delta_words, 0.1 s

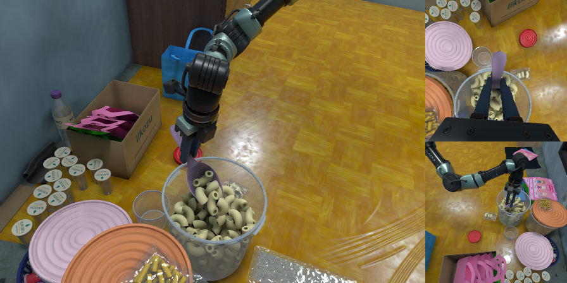R -20 506 486, -14 98 15, 73 0 68, 18. Camera 800, 5 69 73, 100 -7 0

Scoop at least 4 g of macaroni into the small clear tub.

R right 5 down 2 near 5 tipaway 3 tipleft 3 close 10
